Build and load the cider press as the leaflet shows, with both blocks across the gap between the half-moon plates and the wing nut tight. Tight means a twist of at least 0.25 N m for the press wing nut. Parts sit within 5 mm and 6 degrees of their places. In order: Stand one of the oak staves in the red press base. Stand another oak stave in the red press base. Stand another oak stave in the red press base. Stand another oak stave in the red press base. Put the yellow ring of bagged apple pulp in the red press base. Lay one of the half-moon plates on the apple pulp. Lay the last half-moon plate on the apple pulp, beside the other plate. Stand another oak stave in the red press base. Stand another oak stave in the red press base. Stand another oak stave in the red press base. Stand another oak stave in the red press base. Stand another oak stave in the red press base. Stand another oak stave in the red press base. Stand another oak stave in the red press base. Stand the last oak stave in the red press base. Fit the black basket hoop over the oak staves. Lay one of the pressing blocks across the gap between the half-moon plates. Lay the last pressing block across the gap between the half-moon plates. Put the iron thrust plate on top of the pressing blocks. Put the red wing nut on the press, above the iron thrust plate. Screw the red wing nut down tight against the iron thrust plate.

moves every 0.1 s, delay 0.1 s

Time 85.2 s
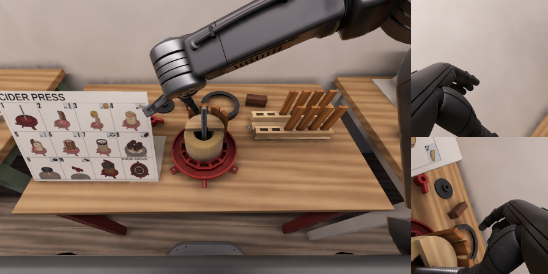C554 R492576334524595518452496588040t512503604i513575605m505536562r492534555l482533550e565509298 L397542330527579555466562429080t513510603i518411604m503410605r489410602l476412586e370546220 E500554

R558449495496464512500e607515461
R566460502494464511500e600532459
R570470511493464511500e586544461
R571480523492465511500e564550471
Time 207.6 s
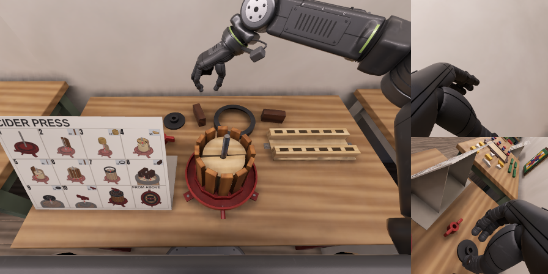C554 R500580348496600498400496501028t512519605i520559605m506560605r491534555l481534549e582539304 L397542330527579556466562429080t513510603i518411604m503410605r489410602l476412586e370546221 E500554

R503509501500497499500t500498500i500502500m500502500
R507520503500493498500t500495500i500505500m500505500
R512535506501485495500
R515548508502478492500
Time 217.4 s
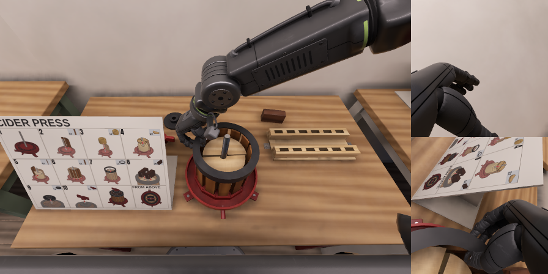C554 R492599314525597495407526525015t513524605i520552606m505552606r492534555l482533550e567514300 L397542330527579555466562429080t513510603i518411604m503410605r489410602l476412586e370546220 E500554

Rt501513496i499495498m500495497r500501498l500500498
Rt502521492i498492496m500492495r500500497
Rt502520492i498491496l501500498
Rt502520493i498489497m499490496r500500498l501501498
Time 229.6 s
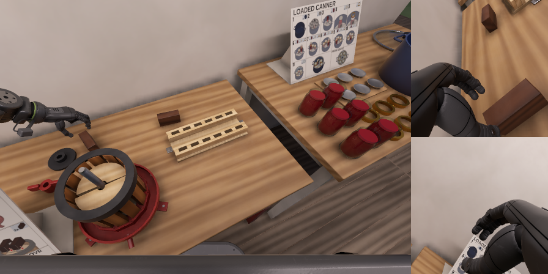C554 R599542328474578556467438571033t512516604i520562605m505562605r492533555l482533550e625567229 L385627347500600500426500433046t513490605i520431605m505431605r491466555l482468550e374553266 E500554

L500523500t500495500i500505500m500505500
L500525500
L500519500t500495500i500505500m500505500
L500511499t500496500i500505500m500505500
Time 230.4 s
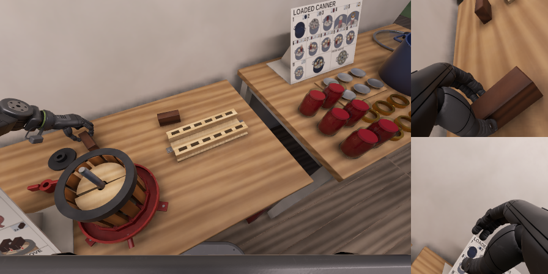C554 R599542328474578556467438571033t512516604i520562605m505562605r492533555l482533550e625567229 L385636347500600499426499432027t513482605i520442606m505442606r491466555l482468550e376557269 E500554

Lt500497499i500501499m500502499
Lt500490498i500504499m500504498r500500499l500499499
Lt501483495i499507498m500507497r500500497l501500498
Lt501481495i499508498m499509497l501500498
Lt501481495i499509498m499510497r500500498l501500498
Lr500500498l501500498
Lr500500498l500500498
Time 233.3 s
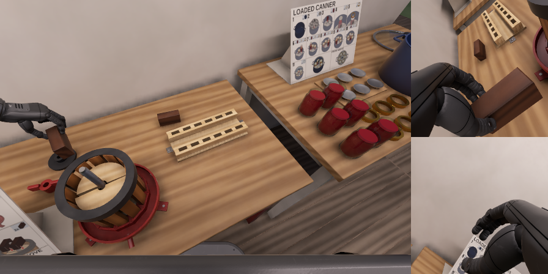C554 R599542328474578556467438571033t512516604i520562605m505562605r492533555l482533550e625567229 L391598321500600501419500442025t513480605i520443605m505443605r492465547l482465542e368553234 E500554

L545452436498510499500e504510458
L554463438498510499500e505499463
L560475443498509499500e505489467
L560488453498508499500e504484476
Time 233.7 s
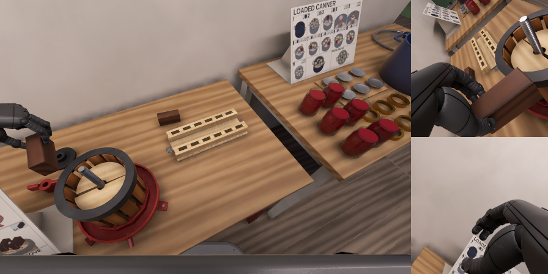C554 R599541328474578556467438571033t512516604i520562605m505562605r492533555l482533550e625566229 L406582301500600500413500451025t513480605i520443605m505443605r492465547l482465542e370555220 E500554

L554500465498506499500e502485485
L540509481
L527513493
L515511499
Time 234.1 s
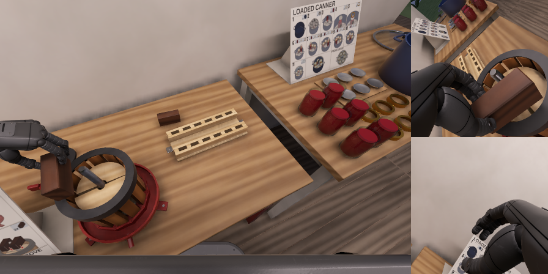C554 R599541328474578556467438571033t512516604i520562605m505562605r492533555l482533550e625566229 L422582291500600499410499456025t513480605i520443605m505443605r492465547l482465542e370551217 E500554

hold
hold
hold
hold
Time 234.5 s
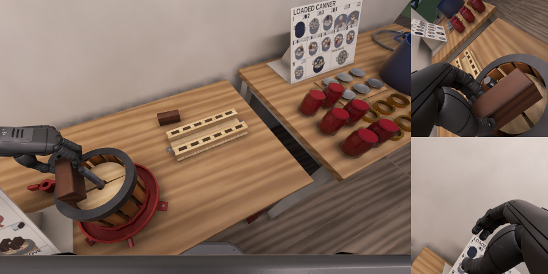C554 R599541328474578556467438571033t512516604i520562605m505562605r492533555l482533550e625566229 L425584291501600499410500457025t513480605i520443605m505443605r492465547l482465542e370551218 E500554

hold
L500500500
L501502501499500499500
L502504501498500499500
L502505501497500499500
L502506501
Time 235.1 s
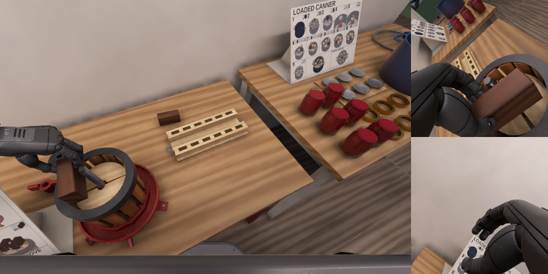C554 R599541328474578556467438571033t512516604i520562605m505562605r492533555l482533550e625566229 L425585291502600497410500457025t513480605i520443605m505443605r492465547l482465542e370550219 E500554

L501506500
L501507500
L500507499t503482495i499509498r499499499
L500507499
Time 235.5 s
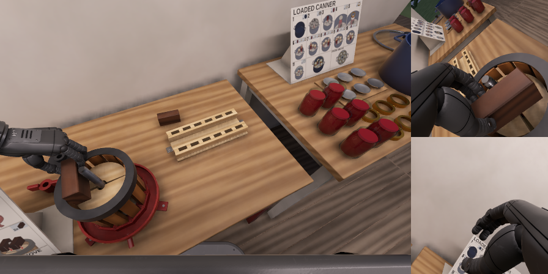C554 R599541328474578556467438571033t512516604i520562605m505562605r492533555l482533550e625566229 L426588291502600496410500457025t513480605i520443605m505443605r492465547l482465542e369550220 E500554

L500507499
L500507499
L500507499
L500507499t500481495m500508497
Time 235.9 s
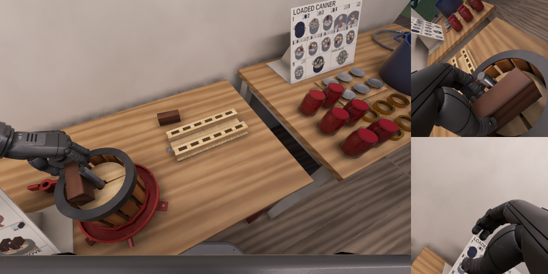C554 R599541328474578556467438571033t512516604i520562605m505562605r492533555l482533550e625566229 L426590291502600496410500457025t514480605i520442605m505443605r491464547l481464542e370550220 E500554

L500507499
L500507499
L500507499
L500507499t501490498i499505499m500505499
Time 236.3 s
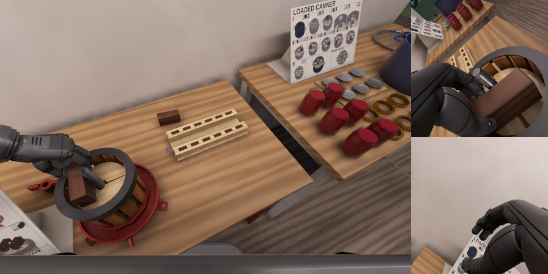C554 R599541328474578556467438571033t512516604i520562605m505562605r492533555l482533550e625566229 L426593291502600496410500457025t513480605i520443605m505443605r491464547l481464542e370550220 E500554

L500507499t500499500i500501500m500501500
L500505499t500501500i500499500m500499500
L500503499t500501500i500498500m500498500
Lt500501500i500498500m500498500
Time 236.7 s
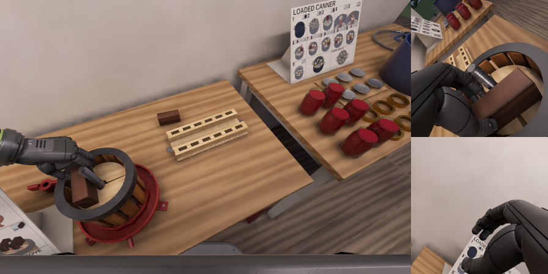C554 R599541328474578556467438571033t512516604i520562605m505562605r492533555l482533550e625566229 L426595291502600496410500457028t513482605i520441606m505442606r491464547l481464542e370550220 E500554

Lt500502500i500497500m500497500
Lt500504500i500496500m500497500
Lt500502500m500497500r500501501l500501501
Ll501503502
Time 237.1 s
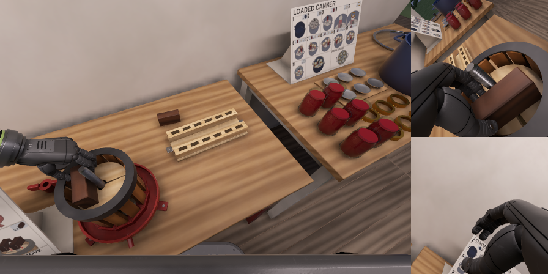C554 R599541328474578556467438571033t512516604i520562605m505562605r492533555l482533550e625566229 L426595291502600496410500457035t513485605i520437606m505438606r491464547l481465543e370550220 E500554

Re500500500 Lt500499500r500500504l501502504e500508500
Lr500501503l501501505e501516500
Li500501500r500501506e501520501
Ll500500503e501521501
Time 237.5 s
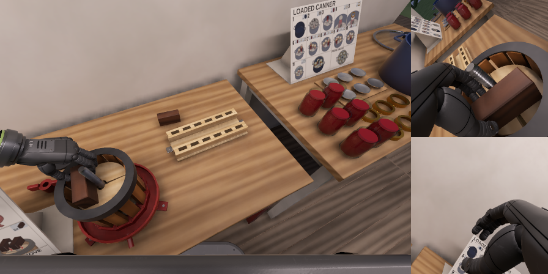C554 R599541328474578556467438571033t512516604i520562605m505562605r492533555l482533550e625566229 L426595291502600496410500456035t513485605i520436606m505437606r491465551l482467547e370554220 E500554

Lr500501504e502524502
Lr500500502l500500501e502525501
Le503525503
Le503525502
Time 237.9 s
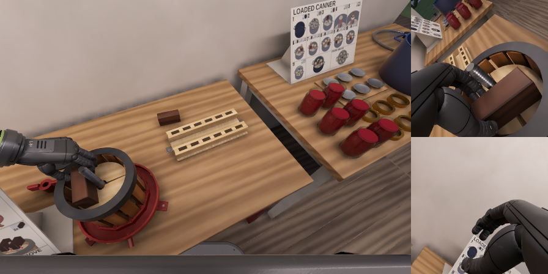C554 R599541328474578556467438571033t512516604i520562605m505562605r492533555l482533550e625566229 L426595291502600496410500457035t513485605i520437606m505437606r491466555l482467549e370561220 E500554

Le504526503
hold
hold
hold
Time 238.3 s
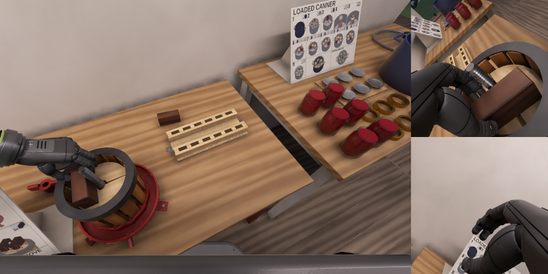C554 R599541328474578556467438571033t512516604i520562605m505562605r492533555l482533550e625566229 L426595291502600496410500457035t513485605i520437606m505437606r491466555l482467549e371568221 E500554

hold
hold
L499490499
L499480500t500502500i500498500m500498500e497491505
L500474502t500506500i500494500m500494500e495483508
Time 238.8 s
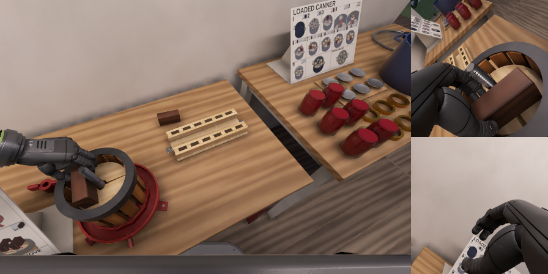C554 R599541328474578556467438571033t512516604i520562605m505562605r492533555l482533550e625566229 L426594291502600496410500457035t513485605i520437606m505437606r491466555l482467549e371567221 E500554

L503476507500499500500e494480513
L508484519500495500500
L512493534500489500500
L518502549500480500500
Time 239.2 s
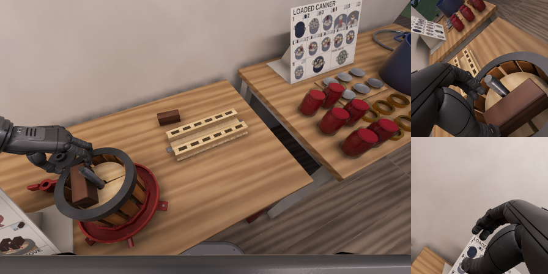C554 R599541328474578556467438571033t512516604i520562605m505562605r492533555l482533550e625566229 L427586295502600496411500454046t513490605i520432606m505431606r491466555l482467549e369560228 E500554

L522509560501473500500
L524514566502468500500
L525518568503465500500l500500501
L526521568503464501500
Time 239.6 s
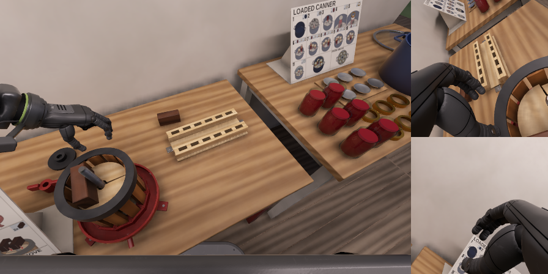C554 R599541328474578556467438571033t512516604i520562605m505562605r492533555l482533550e625566229 L434590315502600495429498430046t513490605i520431606m505431606r491466555l482467550e369548247 E500554

L527524568503464501500e523470574
L526527567503464501500e531476576
L526530566503464501500l501500500e539484576
L525533564503464501500e545494573
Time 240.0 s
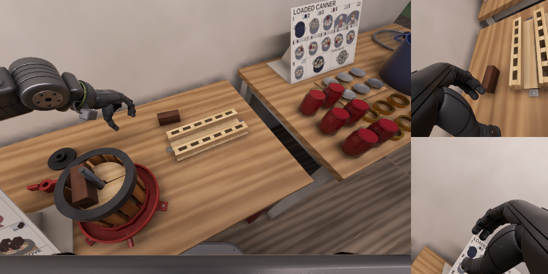C554 R599541328474578556467438571033t512516604i520562605m505562605r492533555l482533550e625566229 L442598337502600497463498407047t513491605i520431606m505431606r491466556l482467550e378539271 E500554

L524536563503464501500e551504570
L523539561503464501500e557513566
L522542558502465502500e560518559
L519542550502471502500
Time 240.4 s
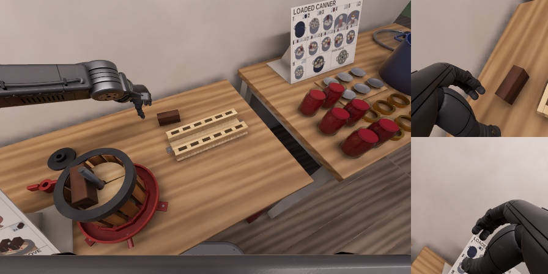C554 R599541328474578556467438571033t512516604i520562605m505562605r492533555l482533550e625566229 L451612360501600498507498400047t513491605i520431606m505431606r491466556l482467550e395541293 E500554

L516540541502478501500
L510534526502486501500
L504527513
L500518504
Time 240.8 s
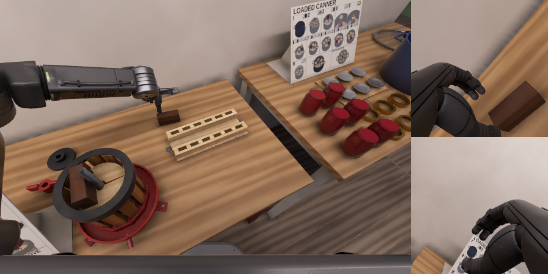C554 R599541328474578556467438571033t512516604i520562605m505562605r492533555l482533550e625566228 L455622370500600498526498403047t513491605i520431606m505431606r491466556l482467550e408549303 E500554

hold
hold
hold
hold
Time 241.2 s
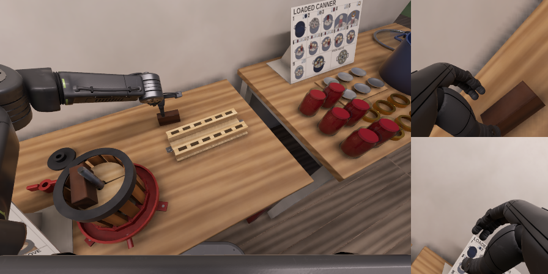C554 R599541328474578556467438571033t512516604i520562605m505562605r492533555l482533550e625566229 L456626371500600499528499404047t513491605i520431606m505431606r491466556l482467550e409550303 E500554

hold
hold
L498499499
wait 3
L498511499
L498521499501499500500t500498500i500503500m500504500
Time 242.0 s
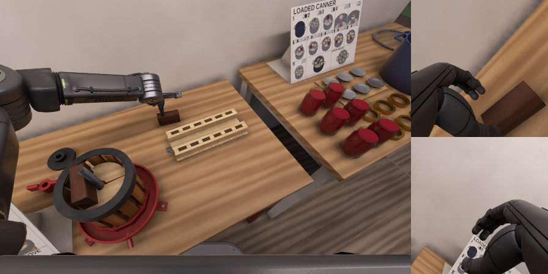C554 R599541328474578556467438571033t512516604i520562605m505562605r492533555l482533550e625566229 L455627371500600500528500404046t513491605i520432606m505431606r491466556l482467550e409551303 E500554

L498527499t500496500i500505500m500506500e507513503
L499524499t500495500m500506500
L499515499i500506500m500506500
Lt499496500i500506500m500506500
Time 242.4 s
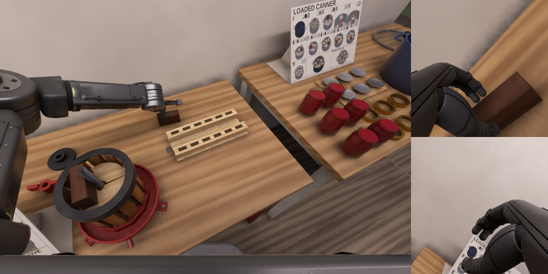C554 R599541328474578556467438571033t512516604i520562605m505562605r492533555l482533550e625566228 L455635371500600500528500404036t513486605i520437606m505438606r491466556l482467550e411555304 E500554

Lt499495500i500506500m500506500
Lt500495500i500507500m500506500
Lt500495499i500507499m500507499
Li500503499m500503499
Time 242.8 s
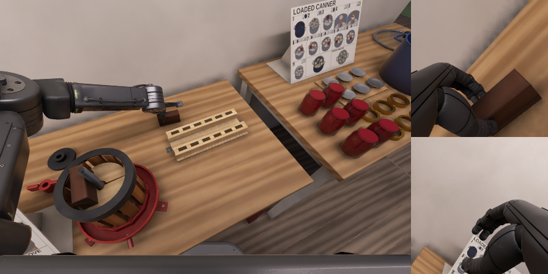C554 R599541328474578556467438571033t512516604i520562605m505562605r492533555l482533550e625566228 L455635371500600500528500404027t512484605i520444606m506444606r491466556l482467550e411555304 E500554

L500500499t501488497i500504498m500504497r500500498l500500499
Lt502481496i499507498m499507497l500500498
Lt502479495i499509498m499509497r500500497
Lt502481495m499509497l501500498
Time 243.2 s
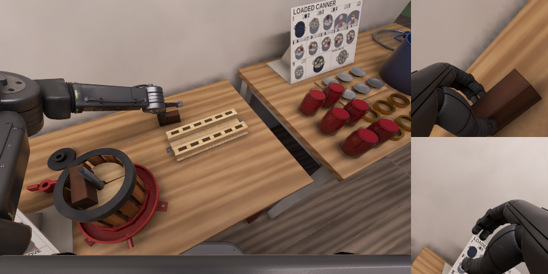C554 R599541328474578556467438571033t512516604i520562605m505562605r492533555l482533550e625566229 L455635371500600500528500404025t513481604i520444606m505444606r491466553l482467548e411555304 E500554

Li499510497m500510496r500500498l501500498
Lr500500498
Lr500500498l500500498
hold
L499493499t501481495m499509497r500500498l500500498
L499483499
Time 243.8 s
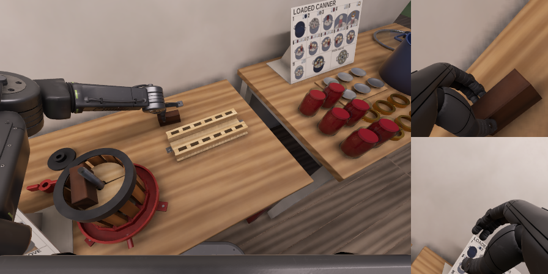C554 R599541328474578556467438571033t512516604i520562605m505562605r492533555l482533550e625566228 L455635371500600500528500404025t513482604i520444605m505444605r492466550l482467545e411555304 E500554

L499469499r500499498l500499498
L499454499
L499450499e490473494
L499454499e494475496
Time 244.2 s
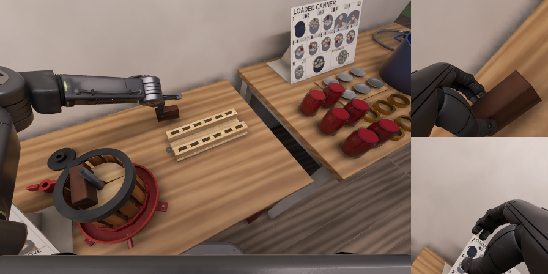C554 R599541328474578556467438571033t512516604i520562605m505562605r492533555l482533550e625566228 L455621371500600501528501404025t512482604i520444605m505444605r492465548l482466543e408549303 E500554

L499468499t502481495r500499499l500499499e497481497
L499482499
hold
hold
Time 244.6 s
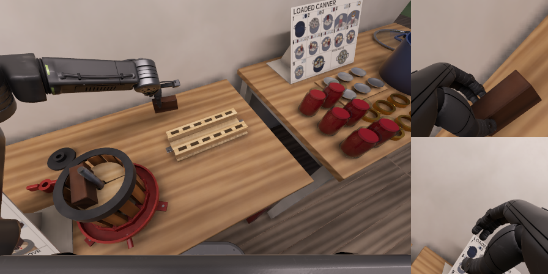C554 R599541328474578556467438571033t512516604i520562605m505562605r492533555l482533550e625566229 L455614371500600500528500404025t512482604i520444605m505444605r492465547l482465543e407544302 E500554

hold
L499499499
hold
B499506506
B496517516
L496499499500500499500 B492529527
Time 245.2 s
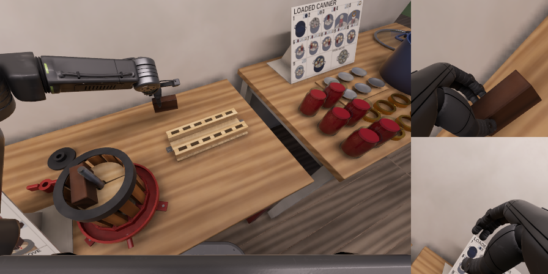C554 R599542328473578556468438571033t512516604i520562605m505562605r492533555l482533550e622566229 L454614371499600500528500404025t512482604i520444605m505444605r492465547l482465543e403544300 E500554

B489540537
L495499498 B487549546
B485556553
B483561557
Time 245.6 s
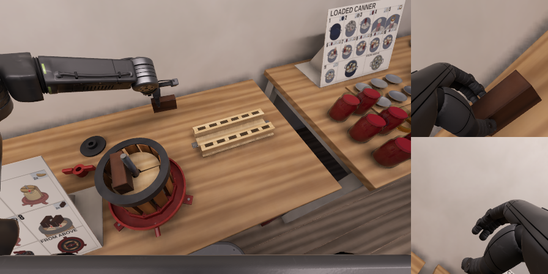C554 R598541328474578556467438571033t512516604i520562605m505562605r492533555l482533550e621566230 L454614371500600500528500404025t512482604i520444605m505444605r492465547l482465543e401544299 E500554

B482563559
B482563559
B483561557
B485556552
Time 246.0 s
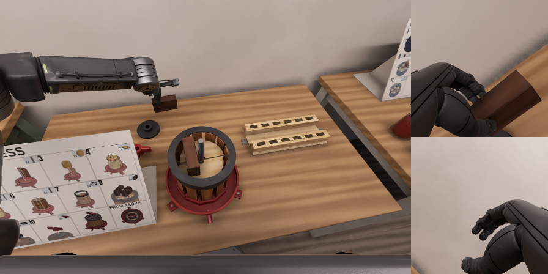C554 R599541328474578556467438571033t512516604i520562605m505562605r492533555l482533550e622566230 L455614371500600500528500404025t512482604i520444605m505444605r492465547l482465543e402544299 E500554

L501499499 B487548545
B490538536
B493527526
B496516515
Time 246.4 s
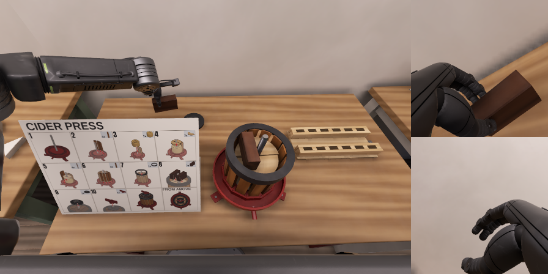C554 R600540328474578556467438571033t512516604i520562605m505562605r492533555l482533550e627566229 L456614371501600500528500404025t512482604i520444605m505444605r492465547l482465543e409544302 E500554

hold
hold
hold
hold
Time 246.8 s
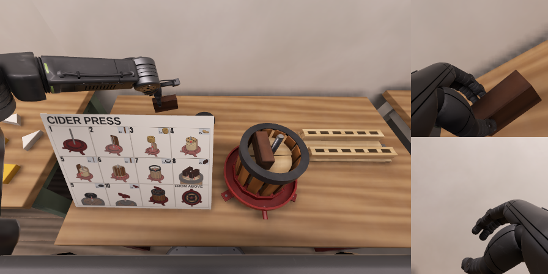C554 R599541328474578556467438571033t512516604i520562605m505562605r492533555l482533550e625566229 L455614371500600500528500404025t512482604i520444605m505444605r492465547l482465543e407544302 E500554

hold
hold
hold
hold
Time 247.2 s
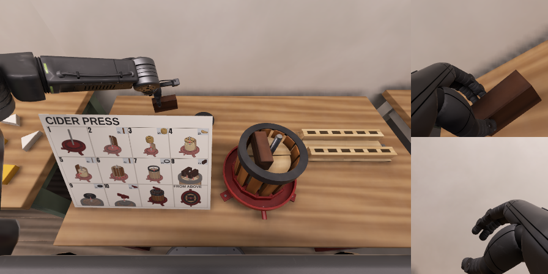C554 R599541328474578556467438571033t512516604i520562605m505562605r492533555l482533550e625566229 L455614371500600500528500404025t512482604i520444605m505444605r492465547l482465543e407544302 E500554

L509494501500502500500
L520489504500504500500
L537481505500512500500
L552475505500520500500e527490512
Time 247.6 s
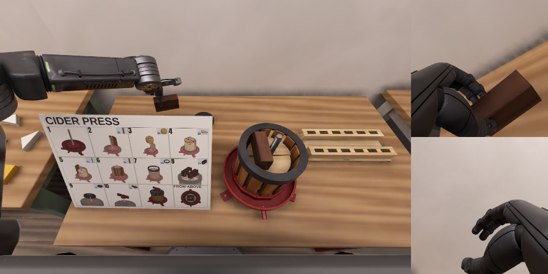C554 R599541328474578556467438571033t512516604i520562605m505562605r492533555l482533550e625566229 L459612372500600500526500403025t512482604i520444605m505444605r492465547l482465543e410543303 E500554

L564471501500528500500e528489511
L571469497500532499500e531487511
L573468492501535499500e529489509
L574468487501536499500t503481495i498510497m500509497r500499499e531491509
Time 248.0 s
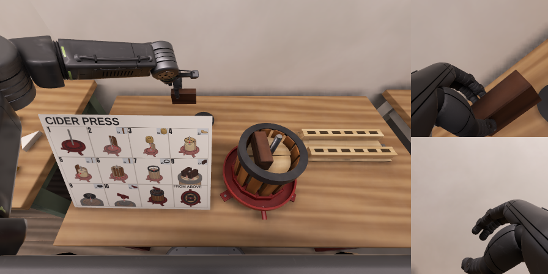C554 R599541328474578556467438571033t512516604i520562605m505562605r492533555l482533550e625566229 L480604373500600499495499400025t512482604i520444605m505444605r492465547l482465543e420539307 E500554

L573469482501537499500e531492508
L573470477500537499500e532494507
L571471471500537499500e532494506
L569473466500536499500
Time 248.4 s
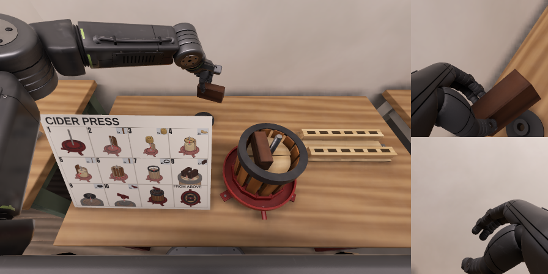C554 R599541328474578556467438571033t512516604i520562605m505562605r492533555l482533550e625566229 L504594367500600500455500411025t513482605i519444605m505444605r492464547l482465542e430536309 E500554

L566474460500536499500
L563476454500537499500
L560478448500537500500
L556481443500537500500e532502502
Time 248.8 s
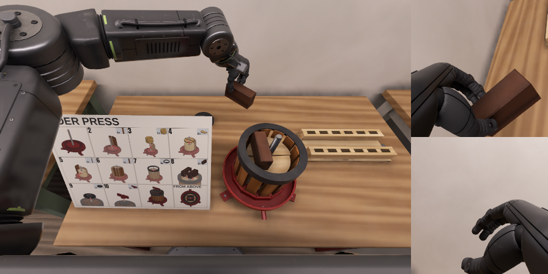C554 R599541328474578556467438571033t512516604i520562605m505562605r492533555l482533550e625566229 L526586354499600500423500436025t513482605i519444605m505445605r492464547l482465542e440536310 E500554

L552484438500537499500e530502501
L547487434499536499500
L539490431499535499500
L532494431499531500500
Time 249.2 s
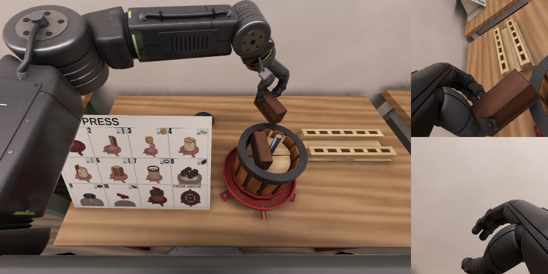C554 R599541328474578556467438571033t512516604i520562605m505562605r492533555l482533550e625566229 L543581334499600501404500473025t513482605i519444605m505445605r492464547l482465542e449536310 E500554

L521499439500524499500t500481495m500508497e515503499
L511503451500515500500
L500509468499508500500
L492512483
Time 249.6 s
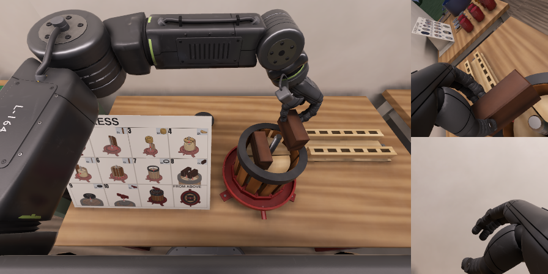C554 R599541328474578556467438571033t512516604i520562605m505562605r492533555l482533550e625566229 L550580316500600501400500498025t512482604i519444605m506444605r492464547l482465542e453536310 E500554

L491510494
hold
hold
L499500498
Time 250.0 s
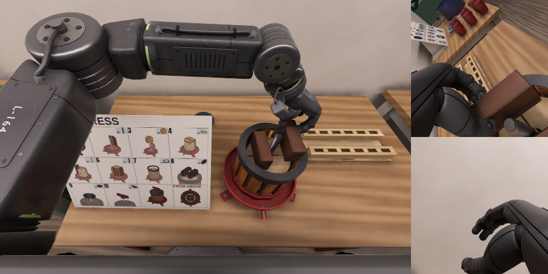C554 R599541328474578556467438571033t512516604i520562605m505562605r492533555l482533550e625566229 L549583313500600500400500500025t512482604i519444605m506444605r492464547l482465542e451538311 E500554

hold
hold
L498500499
L498502499499500500500
L497503499498500500500
